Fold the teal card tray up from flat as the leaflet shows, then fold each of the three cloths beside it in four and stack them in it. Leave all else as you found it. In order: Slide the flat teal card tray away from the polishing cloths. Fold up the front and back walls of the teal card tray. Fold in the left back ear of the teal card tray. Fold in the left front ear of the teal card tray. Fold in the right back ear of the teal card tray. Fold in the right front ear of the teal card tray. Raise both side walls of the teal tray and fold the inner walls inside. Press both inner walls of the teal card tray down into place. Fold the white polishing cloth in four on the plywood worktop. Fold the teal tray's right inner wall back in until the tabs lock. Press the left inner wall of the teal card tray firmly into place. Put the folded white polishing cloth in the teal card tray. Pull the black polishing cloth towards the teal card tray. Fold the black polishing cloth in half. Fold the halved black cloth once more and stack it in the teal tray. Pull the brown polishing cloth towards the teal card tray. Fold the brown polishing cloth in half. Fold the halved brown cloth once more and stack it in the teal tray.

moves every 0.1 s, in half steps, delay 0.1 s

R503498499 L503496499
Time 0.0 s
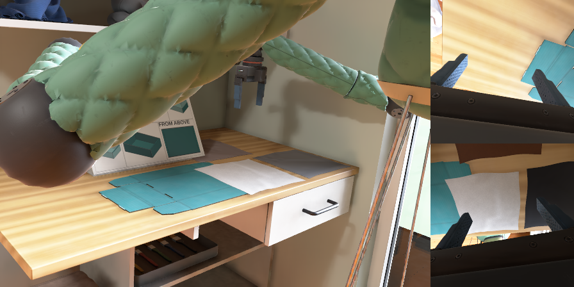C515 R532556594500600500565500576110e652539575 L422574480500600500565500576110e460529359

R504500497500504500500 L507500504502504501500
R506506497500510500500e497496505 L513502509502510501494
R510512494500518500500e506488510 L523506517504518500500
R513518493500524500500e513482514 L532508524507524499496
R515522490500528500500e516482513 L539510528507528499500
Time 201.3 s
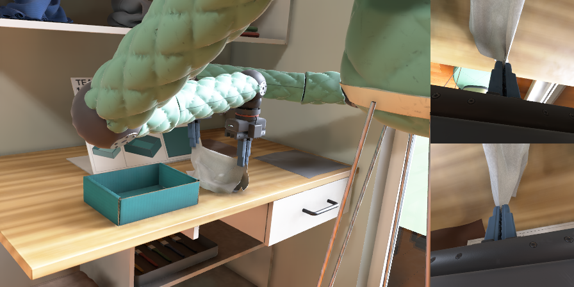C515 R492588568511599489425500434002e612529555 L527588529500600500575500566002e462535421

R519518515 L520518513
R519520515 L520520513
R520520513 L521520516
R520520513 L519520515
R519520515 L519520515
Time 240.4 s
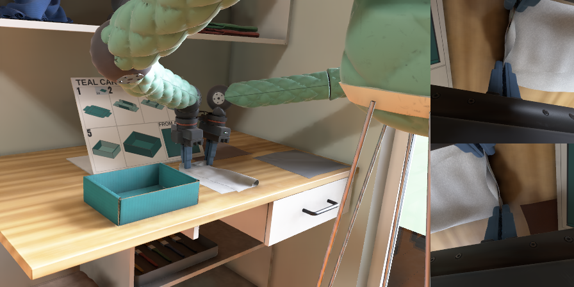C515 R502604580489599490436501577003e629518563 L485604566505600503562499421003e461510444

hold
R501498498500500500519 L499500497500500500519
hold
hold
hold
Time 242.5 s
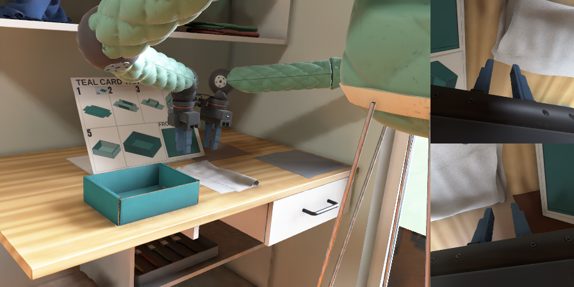C515 R503591583489599490436501577030e631512567 L482591566505600503562499421030e455505443

hold
L502496496
R504494497 L503496495500500500505
R511492497 L508496493
R522490496502500501504 L517496489499498502513
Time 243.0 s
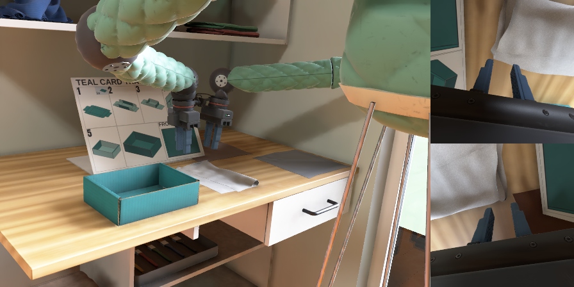C515 R503591583489599490436501577030e632511567 L482591565505600502562499421035e455505442

R537488495502498501500 L526496485e513500509
R547486493500498500508 L534498480499496502511
R553486490500498500500 L537498477498494504500
R555488482501498498500 L541500474498494504512
R553490474503498499500 L539500474498494504500
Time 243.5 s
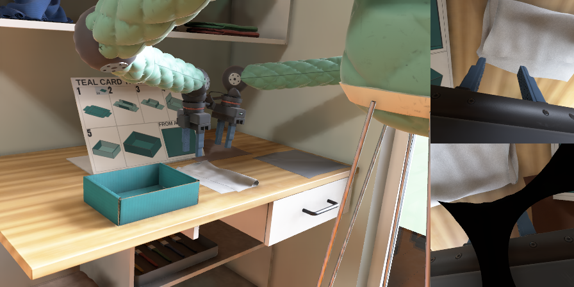C515 R516588582489599491435500576038e645507567 L492591561502600501565500424067e455505441

R550492466502498501503 L539502474498496504512
R549496460500498500500 L539504474499496502500
R546496461 L538506473499498502510
R545498458501500498500 L536514472e513512505
R546498461 L534520475500500500508
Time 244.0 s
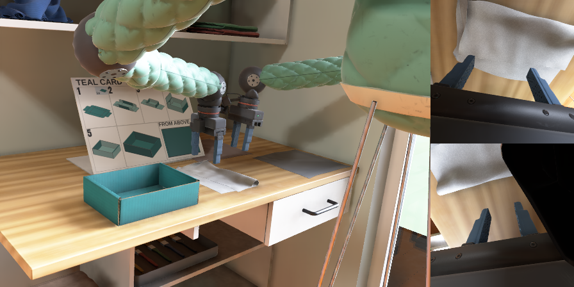C515 R527588573489599491434499575041e655504566 L501593555500600500567500426089e455508439

R541498463501500498500 L529522479
R537498465 L526520482500500500503
R526496473 L517516484
R519496481 L511510488
R510498490 L507504492
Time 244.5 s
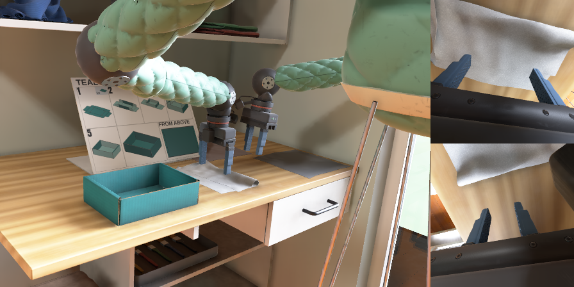C515 R537588565490599492434499575041e664500565 L507599550499600500567501426100e456511438

R503498495
hold
hold
L499504497
L499512497
L501520498
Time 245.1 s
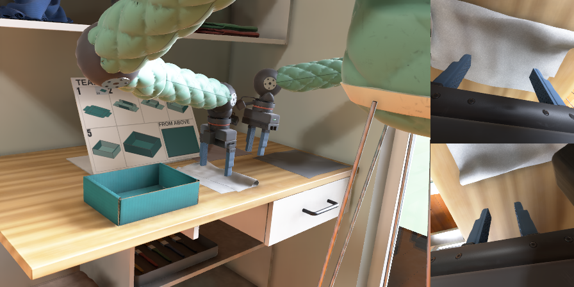C515 R537588565490599492434499575041e665500565 L508600550500600500567500426100e456512438

L501522498
L499520497
L499514497501500498500
hold
L499500497
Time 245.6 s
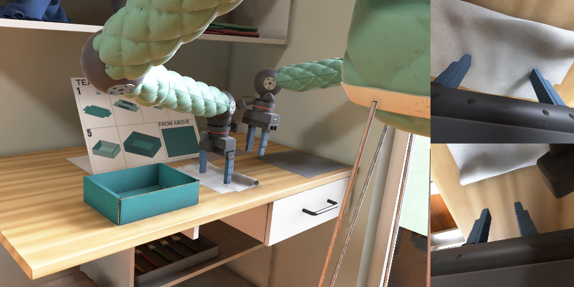C515 R537588565490599492434499575041e665500565 L508605550500600500567500426100e459515438

hold
hold
L497498496
L492498493
L489498492500502500500
L486498488500504500500
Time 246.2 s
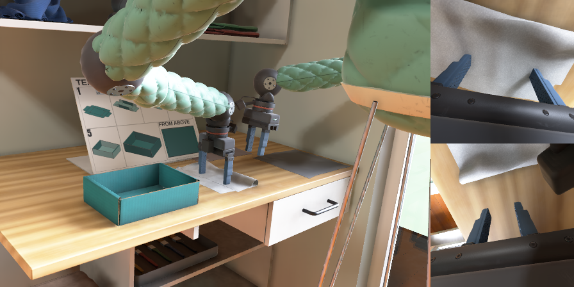C515 R537588565490599492434499575041e665500565 L507606550501600500567500426100e458515437

L484498487500504500500
L483498486500504500500e498494504
L484498487500504500500
L483498486500504500500
L485498485500504500500
